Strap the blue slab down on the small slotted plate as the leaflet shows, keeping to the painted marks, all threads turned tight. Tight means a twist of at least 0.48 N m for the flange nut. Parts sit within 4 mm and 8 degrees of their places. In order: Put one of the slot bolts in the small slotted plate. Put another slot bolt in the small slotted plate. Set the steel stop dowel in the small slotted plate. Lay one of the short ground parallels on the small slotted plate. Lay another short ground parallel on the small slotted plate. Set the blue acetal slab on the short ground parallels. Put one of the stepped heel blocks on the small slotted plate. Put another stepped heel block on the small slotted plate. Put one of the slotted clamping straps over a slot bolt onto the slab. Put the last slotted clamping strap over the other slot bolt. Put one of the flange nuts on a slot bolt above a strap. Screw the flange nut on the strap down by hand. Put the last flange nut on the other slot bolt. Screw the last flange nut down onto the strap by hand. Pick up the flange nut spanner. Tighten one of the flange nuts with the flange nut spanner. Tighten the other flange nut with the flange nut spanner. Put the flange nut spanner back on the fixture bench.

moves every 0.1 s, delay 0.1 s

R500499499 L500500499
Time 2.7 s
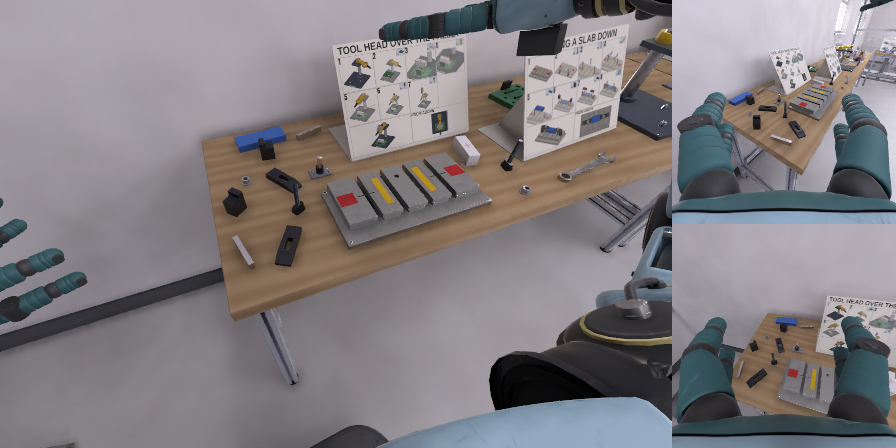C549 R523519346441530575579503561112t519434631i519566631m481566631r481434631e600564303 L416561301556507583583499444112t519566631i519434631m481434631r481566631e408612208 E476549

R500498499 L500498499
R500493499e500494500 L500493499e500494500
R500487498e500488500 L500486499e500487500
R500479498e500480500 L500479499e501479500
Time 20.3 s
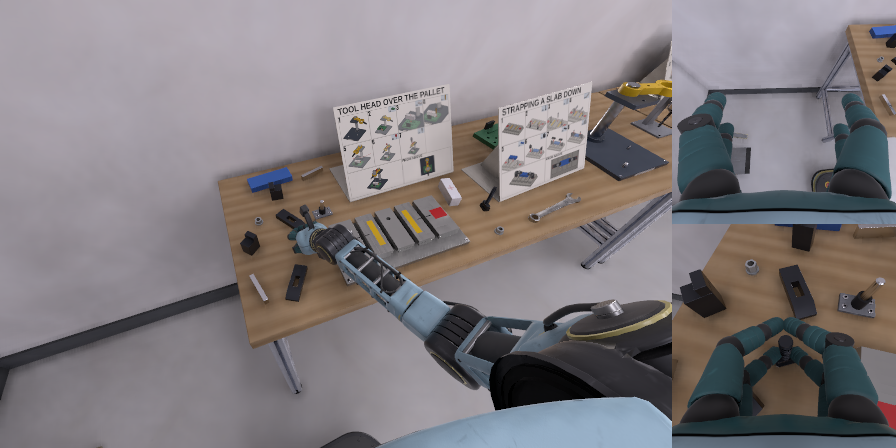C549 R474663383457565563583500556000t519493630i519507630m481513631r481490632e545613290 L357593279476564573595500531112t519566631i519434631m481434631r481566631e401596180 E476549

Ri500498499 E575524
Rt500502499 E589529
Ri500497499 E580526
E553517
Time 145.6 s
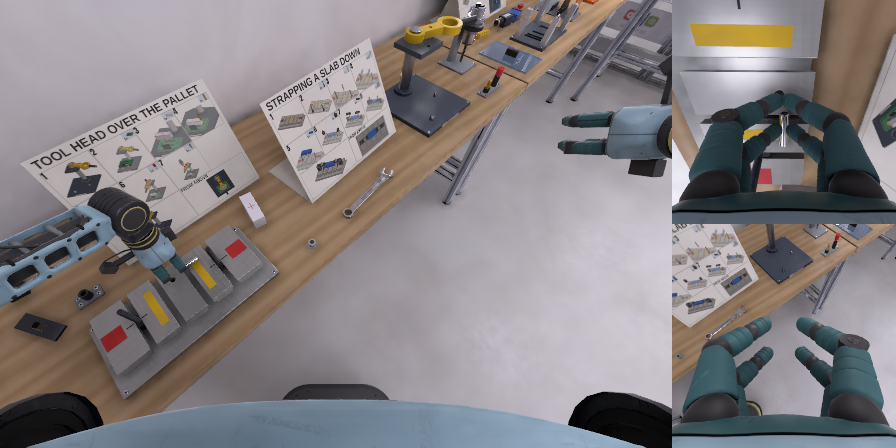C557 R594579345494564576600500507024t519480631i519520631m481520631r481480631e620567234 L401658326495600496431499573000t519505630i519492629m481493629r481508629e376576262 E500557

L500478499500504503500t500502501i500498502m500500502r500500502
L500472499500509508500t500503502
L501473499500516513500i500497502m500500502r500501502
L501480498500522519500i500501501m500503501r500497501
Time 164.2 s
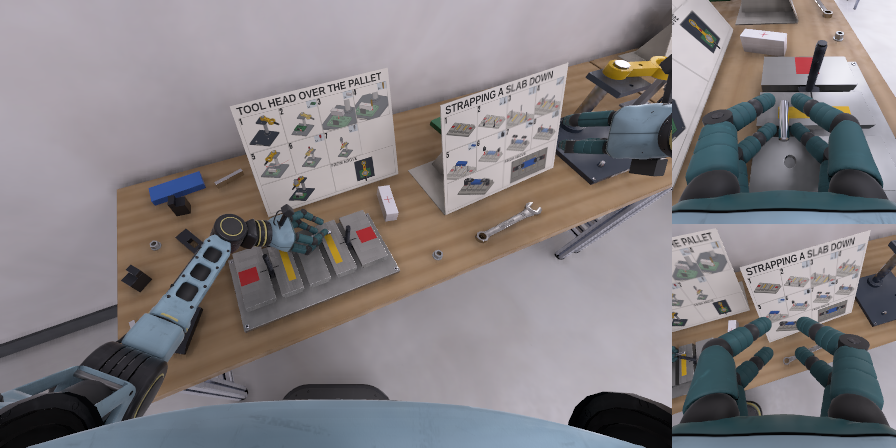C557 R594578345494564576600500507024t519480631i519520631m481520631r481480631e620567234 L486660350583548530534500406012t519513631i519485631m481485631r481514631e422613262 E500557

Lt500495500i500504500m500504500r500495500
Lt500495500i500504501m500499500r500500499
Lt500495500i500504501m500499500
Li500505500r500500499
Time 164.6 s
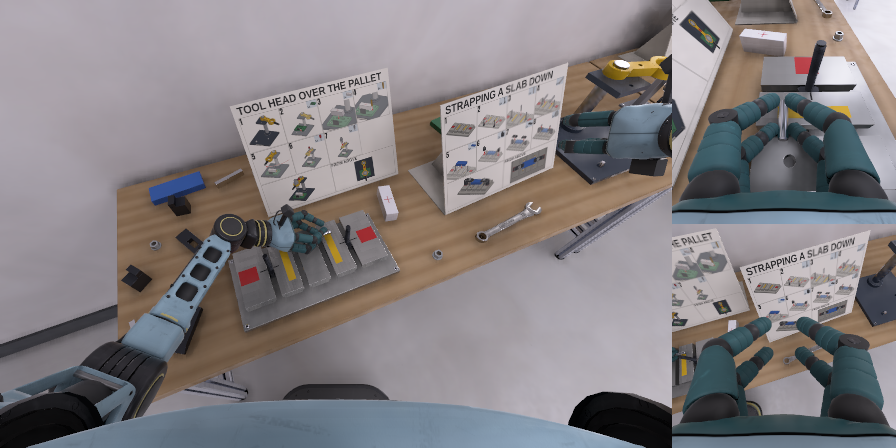C557 R594578345494564576600500507024t519480631i519520631m481520631r481480631e620567234 L486660350583548530534500406001t519507631i519489631m481486631r481512631e422613262 E500557

Li500506500
Lt500496498i500506497m500505498r500494498
Lt500494497i500508496m500508497r500491497
Lt500496498i500504497m500505498r500495498
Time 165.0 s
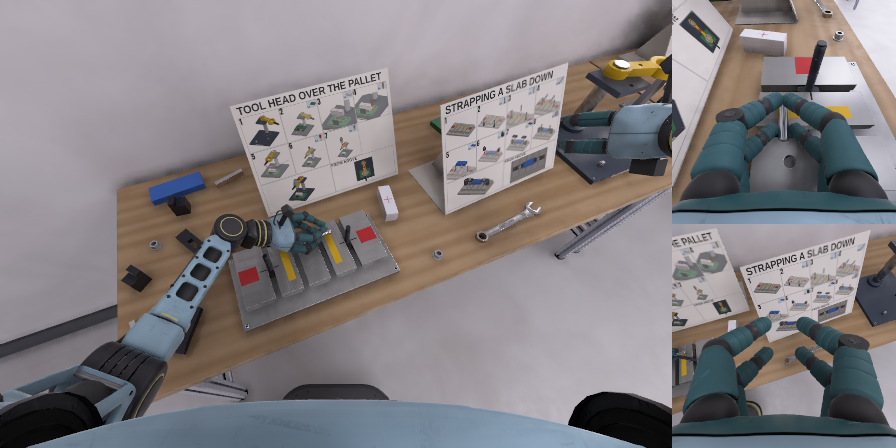C557 R594578345494564576600500507024t519480631i519520631m481520631r481480631e620567234 L486660350583548530534500406000t519505631i519492632m481487630r481512631e422613262 E500557

Lm500504499
hold
hold
L499498499
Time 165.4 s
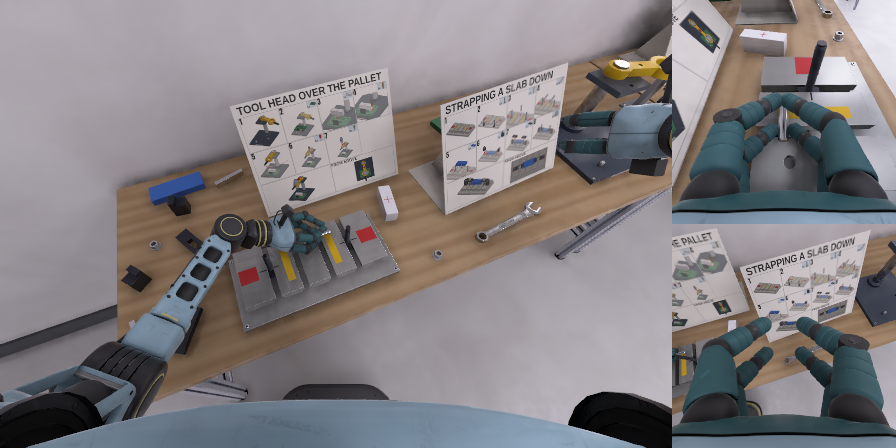C557 R594578345494564576600500507024t519480631i519520631m481520631r481480631e620567234 L486660350583547530534500406000t519504631i519491631m481487630r481512631e422613262 E500557

L499496499
L499494499t500498499
L499492499i500504498
L499491499
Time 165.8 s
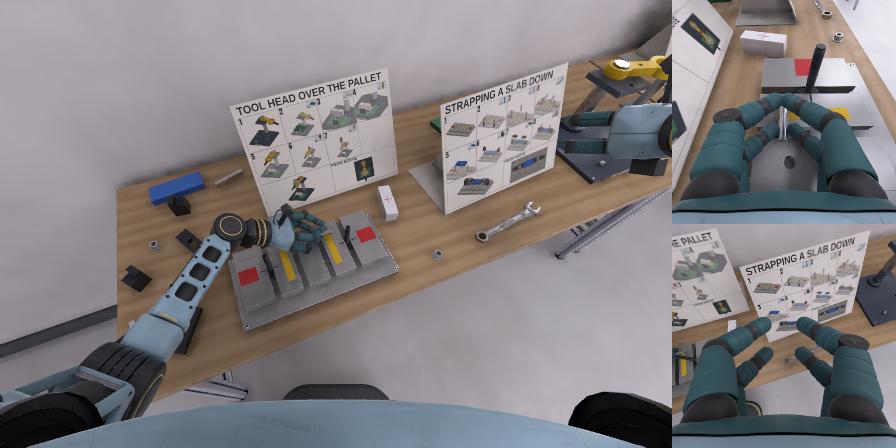C557 R594579345494564576600500507024t519480631i519520631m481520631r481480631e620567234 L486658350583548530534500406000t519504631i519491631m481487631r481512631e421613261 E500557

L499491499
L500493499
hold
L499498499
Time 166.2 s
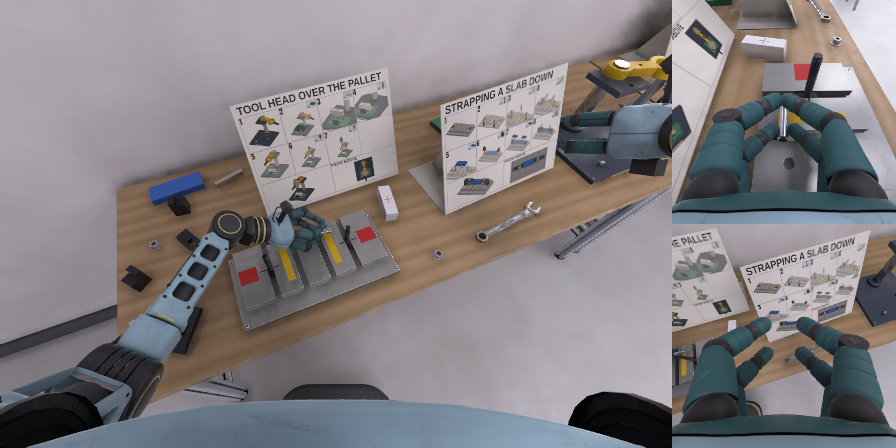C557 R594578345494564576600500507024t519480631i519520631m481520631r481480631e620567234 L486656350583548530534500406000t519504631i519491631m481487631r481512630e421613261 E500557

hold
hold
hold
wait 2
L499499499t500499499
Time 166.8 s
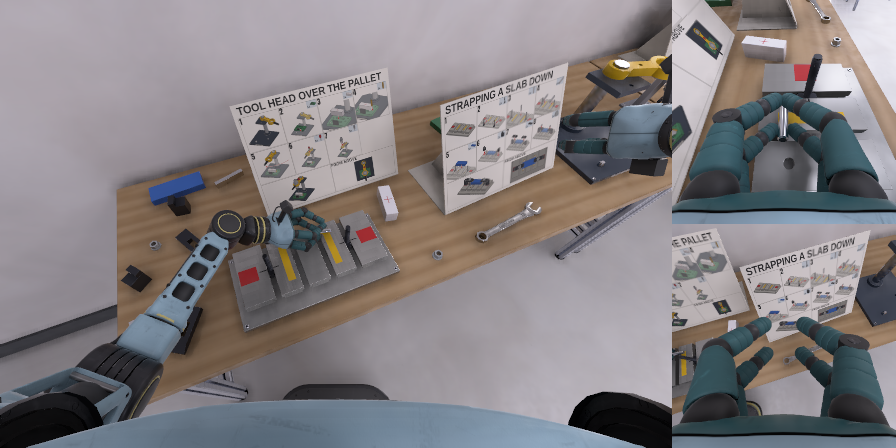C557 R594578345494564576600500507024t519480631i519520631m481520631r481480631e620567234 L486656350583547530534500406000t519505631i519491631m481487631r481512630e421613261 E500557

hold
hold
Lt500498499
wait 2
L499492499
L499484499
L498474498501502504500
L498469497501506510500r500496499e482491508
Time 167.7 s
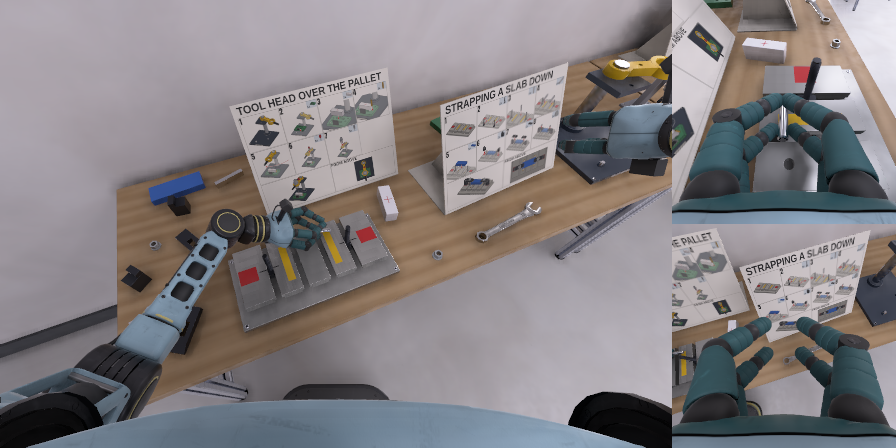C557 R594579345494564576600500507024t519480631i519520631m481520631r481480631e620567234 L485653350583548530534500406000t519505631i519492630m481487631r481512630e419612261 E500557

L498474496502510518500
L498483495502513525500
L498491494503515529500
L497494494503516531500
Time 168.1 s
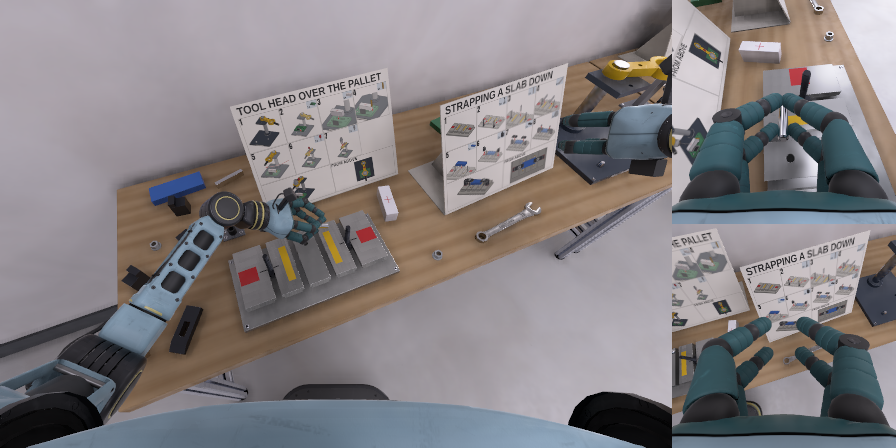C557 R594579345494564576600500507024t519480631i519520631m481520631r481480631e620567234 L485646349574563523523508403000t519505631i519492630m481487631r481512631e414609267 E500557

L497495495503517532500
L497496494503517532500
L497496494502517532500
L498496494502516532500
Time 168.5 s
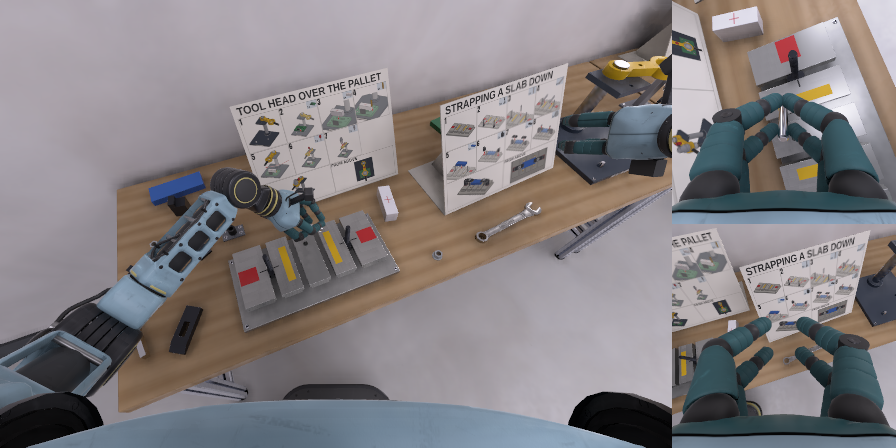C557 R594579345494564576600500507024t519480631i519520631m481520631r481480631e620567234 L484646347551585514500517401000t519505631i519492630m481487631r481512631e414604276 E500557

L498496494502516532500
L498497494503517532500
L498497493503517532500
L498497493503517532500
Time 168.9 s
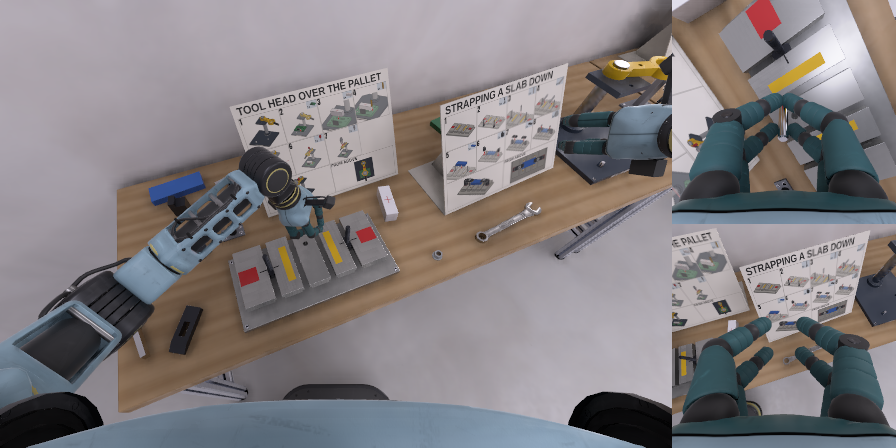C557 R594579345494564576600500507024t519480631i519520631m481520631r481480631e620567234 L483645345521597511476516404000t519505631i519492630m481487631r481512631e419599285 E500557

L498497493503516532500
L498501493502515530500
L499512494502513525500
L499524496501510519500
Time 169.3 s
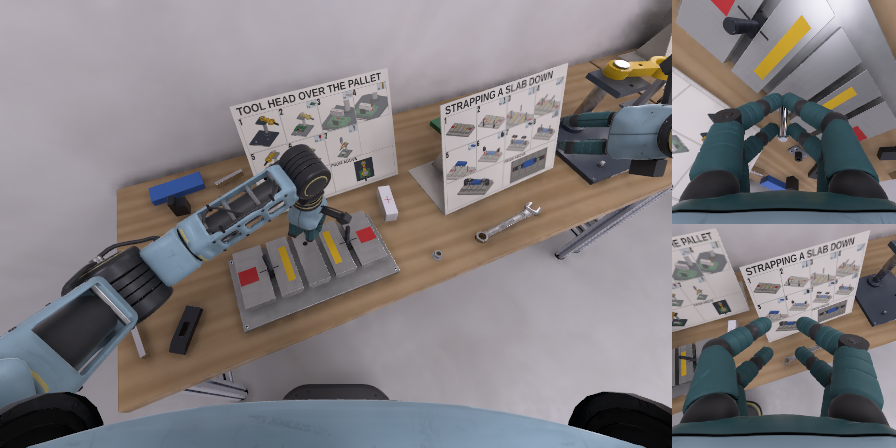C557 R594579345494564576600500507024t519480631i519520631m481520631r481480631e620567234 L481645343488598514455507411000t519505631i519492630m481487631r481512631e426595291 E500557

L499528497501506512500
L499526498
L499517498
hold
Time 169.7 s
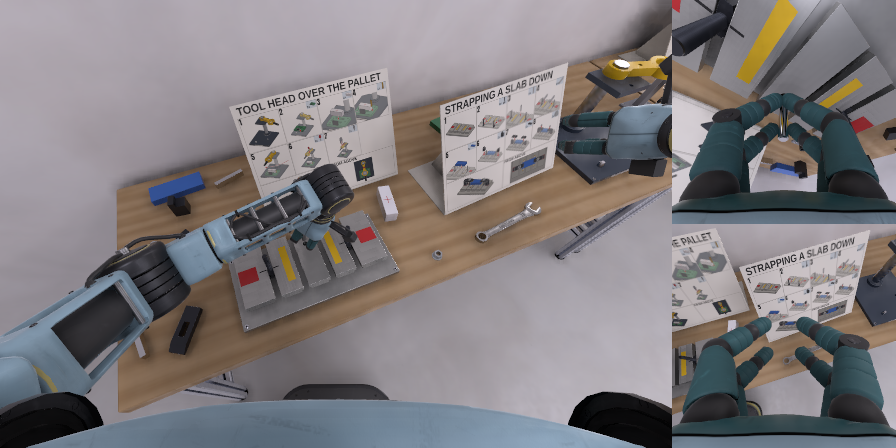C557 R594579345494564576600500507024t519480631i519520631m481520631r481480631e620567234 L481653343476596516449501414000t519505631i519492630m481487631r481512631e431596291 E500557

hold
hold
hold
L499501499499500499500
L500503499497500498500
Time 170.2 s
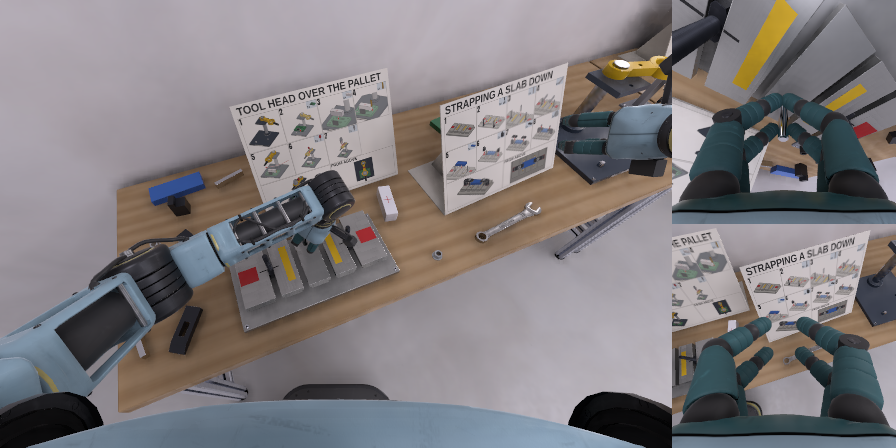C557 R594579345494564576600500507024t519480631i519520631m481520631r481480631e620567234 L481655343476596516448502414000t519505631i519492630m481487631r481512631e431596290 E500557

L500505499
L500506499
L499506499
L499507499500500500500
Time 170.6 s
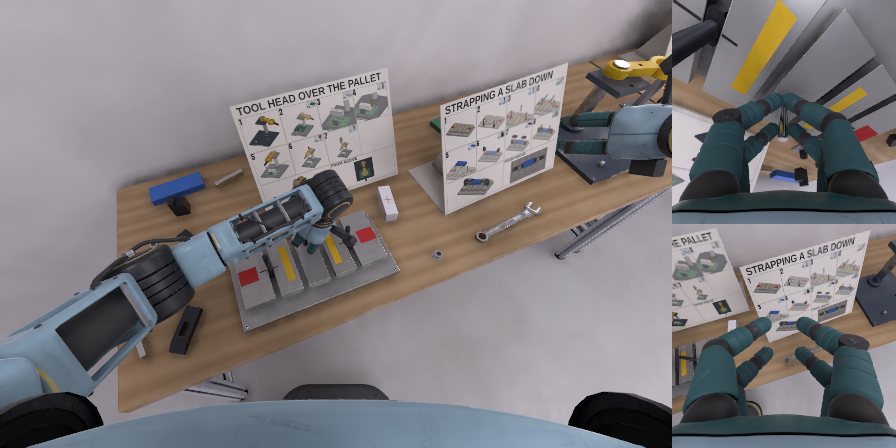C557 R594579345494564576600500507024t519480631i519520631m481520631r481480631e620567234 L481657343477596514448500414000t519505631i519492630m481487631r481512631e432596290 E500557

L499507499
L499508499
hold
hold
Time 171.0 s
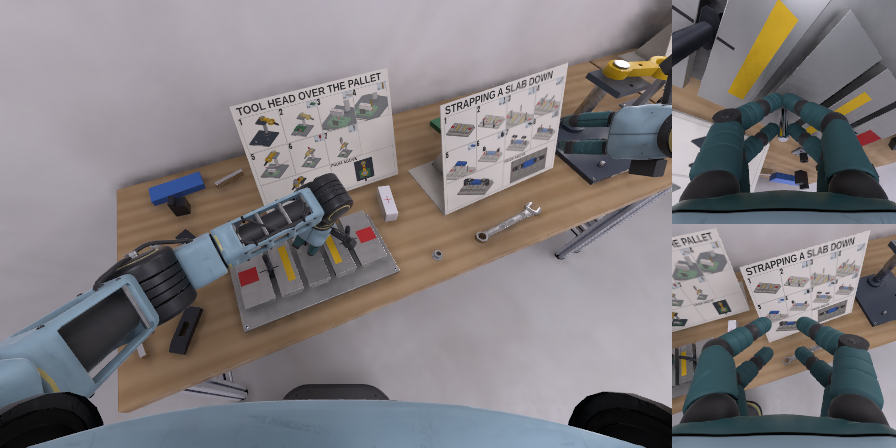C557 R594579345494564576600500507024t519480631i519520631m481520631r481480631e620567234 L481659343477596514449500414000t519505631i519492630m481487631r481512631e432597290 E500557

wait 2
Lt500500499i500502499m500503499r500497499
Lt500507501i500496500m500499500r500501500
Lt500514501i500489501m500495500r500507500
Lt500515500i500488500m500493500r500508500
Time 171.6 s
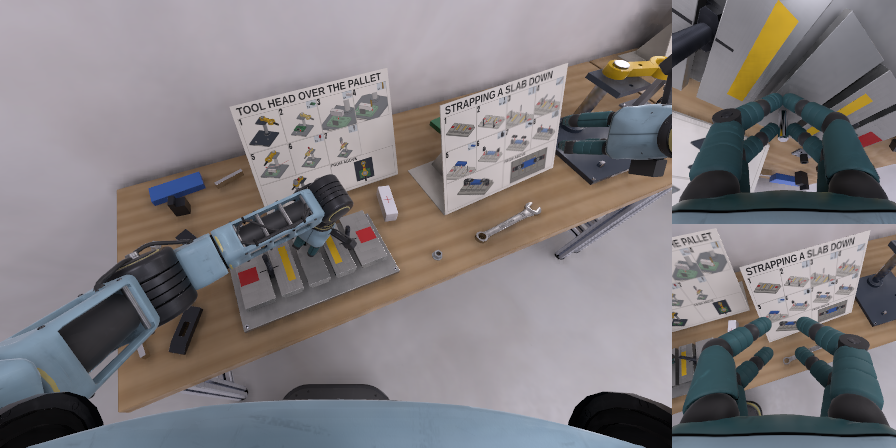C557 R594579345494564576600500507024t519480631i519520631m481520631r481480631e620567234 L481660343477596514448500414003t519509631i519490630m481486631r481513631e432597290 E500557

Lt500509500i500491500
hold
hold
hold
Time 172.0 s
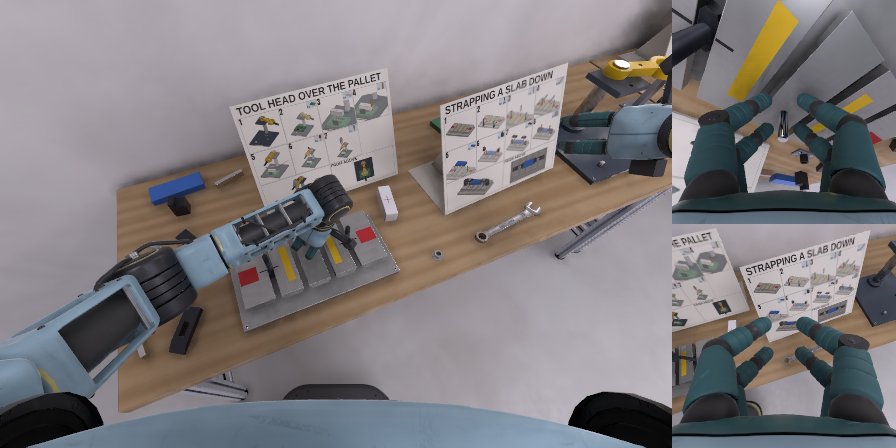C557 R594579345494564576600500507024t519480631i519520631m481520631r481480631e620567234 L481660343477596514448500414024t519521631i519480631m481480631r481520631e432597290 E500557

Li500501500
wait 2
L499493499
L499485499
L499472499
L498463499t500501500i500498500m500498500r500502500
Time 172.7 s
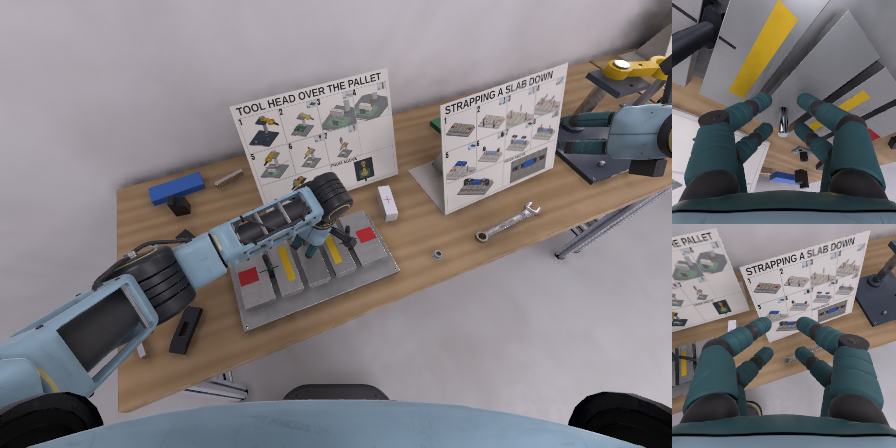C557 R594579345494564576600500507024t519480631i519520631m481520631r481480631e620567234 L481656342477596514448500414024t519521631i519480631m481480631r481520631e431596290 E500557

L493457497
L485455494499501499500t500501500e479489506
L471456488499503499500
L457459483498505498500
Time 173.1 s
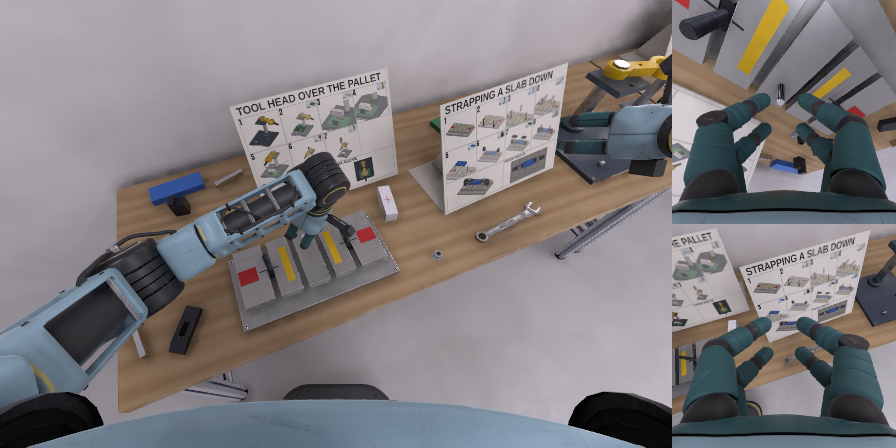C557 R594579345494564576600500507024t519480631i519520631m481520631r481480631e619567234 L477642341479597514447501415027t519522631i519478631m481478631r481522631e425593292 E500557

L444467478497506497500
L435477475497507497500
L431490473497507497500
L431503473497507497500
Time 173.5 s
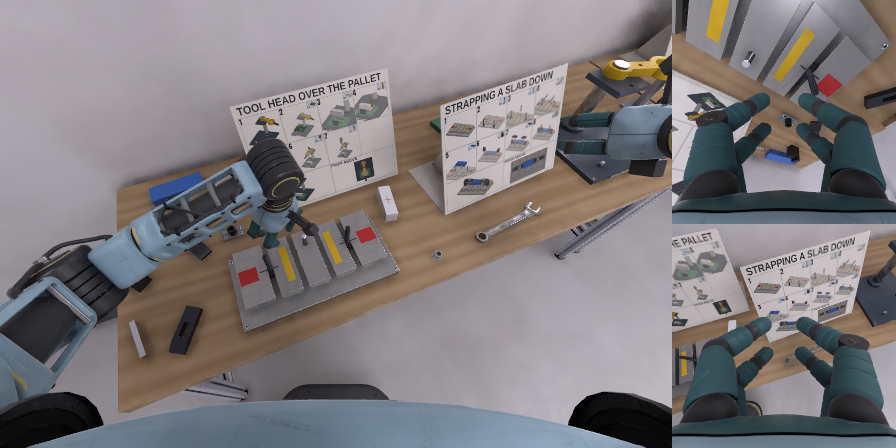C557 R594579345494564576600500507024t519480631i519520631m481520631r481480631e620568234 L459633334484598513441501419027t519522631i519478631m481478631r481522631e405591285 E500557

L435518475496507497500
L441531477496507497500
L451537481496507498500
L460537484497506498500
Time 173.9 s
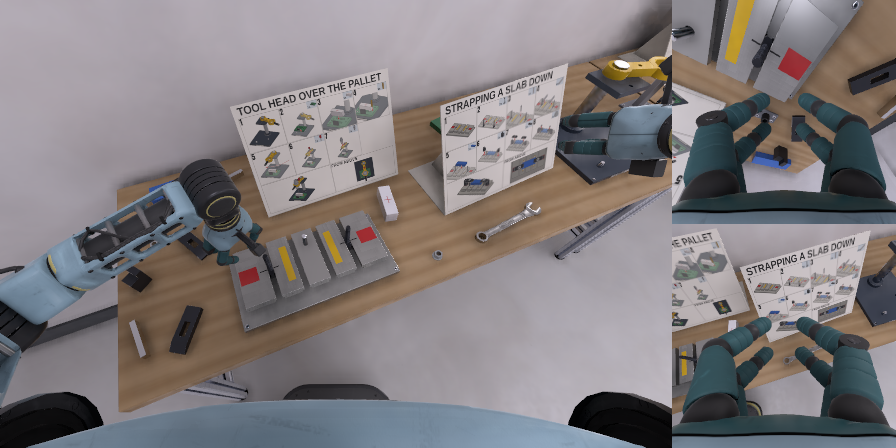C557 R594579345494564576600500507024t519480631i519520631m481520631r481480631e620568234 L440641328488599511435500424027t519522631i519478631m481478631r481522631e388588272 E500557

L471530488
L479523491499503499500
L487513494
L494506497
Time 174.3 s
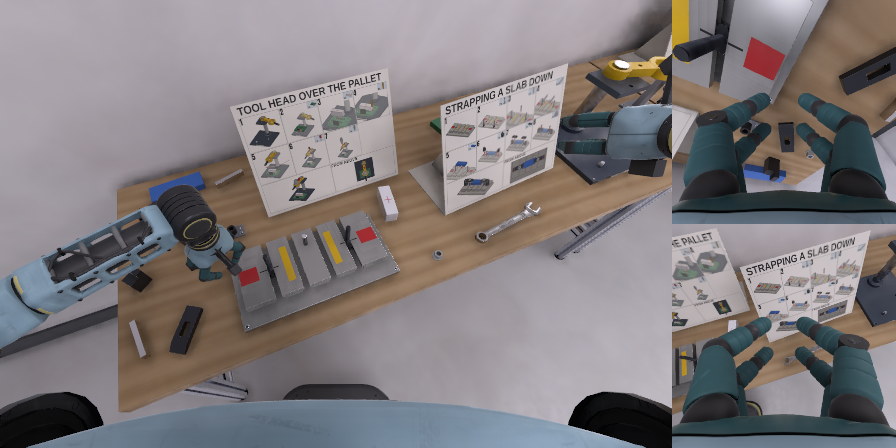C557 R594579345494564576600500507024t519480631i519520631m481520631r481480631e620567234 L432650325490599509432500427027t519522631i519478631m481478631r481522631e384585266 E500557

hold
hold
L500500499
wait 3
L500500499
hold
hold
L500500499 B496498500
